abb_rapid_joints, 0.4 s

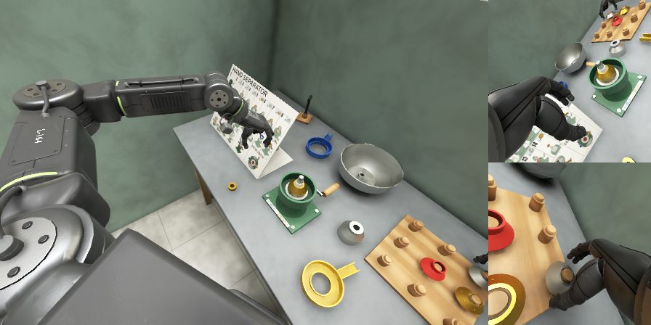R joints 65 70 -101 66 126 -21 -41, 519 -505 804, 0 0 -100, 98 21 0, 69, tips 13 -2 104, 20 80 105, 5 80 105, -8 34 55, -18 32 50. L joints 85 64 -90 112 88 -49 -3, 502 196 1001, 0 0 -100, -64 77 0, 46, tips 12 -10 105, 20 -68 105, 5 -69 105, -8 -34 55, -18 -33 50. Torso joints 750. Base. Head 28 50. Camera 121 35 1415, 56 30 -77, 47 -88 0
T_ROB_R: MoveAbsJ [64.8,69.6,-101.2,66.0,125.8,-21.2,-40.8], vmax, fine, tool0;
T_ROB_R: g_MoveTo 69.1;
T_ROB_R: Set_thumb [12.7,-1.7,104.3];
T_ROB_R: Set_index [20.2,80.0,105.0];
T_ROB_R: Set_middle [5.3,80.0,105.0];
T_ROB_R: Set_ring [-8.5,34.0,55.2];
T_ROB_R: Set_little [-17.6,32.4,49.7];
T_ROB_L: MoveAbsJ [85.4,64.3,-90.3,111.7,88.5,-49.4,-3.3], vmax, fine, tool0;
T_ROB_L: g_MoveTo 46.4;
T_ROB_L: Set_thumb [12.5,-9.8,104.8];
T_ROB_L: Set_index [20.2,-68.4,105.5];
T_ROB_L: Set_middle [5.2,-69.2,105.4];
T_ROB_L: Set_ring [-8.0,-33.6,55.3];
T_ROB_L: Set_little [-17.6,-32.7,50.3];
Set_torso [749.9];
Set_base [0.0,0.0,0.0];
Set_head [27.8,50.4];

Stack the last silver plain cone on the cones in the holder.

T_ROB_R: MoveAbsJ [62.1,68.3,-99.5,64.0,127.9,-20.7,-43.4], vmax, fine, tool0;
T_ROB_R: g_MoveTo 69.2;
T_ROB_R: Set_thumb [12.8,-2.2,104.3];
T_ROB_R: Set_index [20.2,80.2,105.0];
T_ROB_R: Set_middle [5.3,80.5,105.0];
T_ROB_R: Set_ring [-8.5,34.2,54.7];
T_ROB_R: Set_little [-18.1,32.4,48.8];
T_ROB_L: Set_thumb [12.5,-9.9,104.8];
T_ROB_L: Set_index [20.4,-68.9,105.4];
T_ROB_L: Set_little [-17.4,-32.7,50.5];
